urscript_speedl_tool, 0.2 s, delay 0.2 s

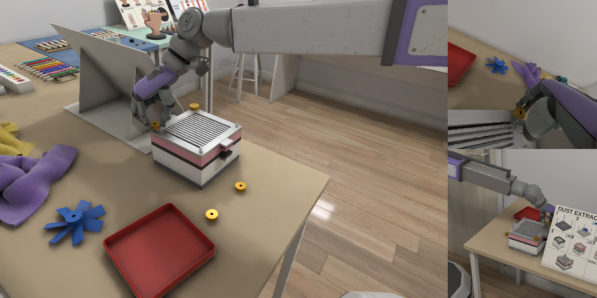R -147 335 561, 1 100 1, -94 1 -35, 17, tips 15 31 121, 24 63 123, 6 63 122, -8 28 64, -17 31 57. Base. Camera 1216, 3 58 81, 100 -5 0

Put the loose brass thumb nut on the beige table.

speedl(in_tool([0.001, -0.002, -0.042, 0.00, 0.00, 0.00]), a=5)
rq_move(249)
set_thumb([-0.010, -0.023, 0.015])
set_index([0.004, 0.011, 0.002])
set_middle([0.002, 0.014, 0.007])
set_ring([0.000, 0.000, 0.000])
set_little([0.002, 0.000, -0.005])
set_base([0.000, 0.000, 0.00])
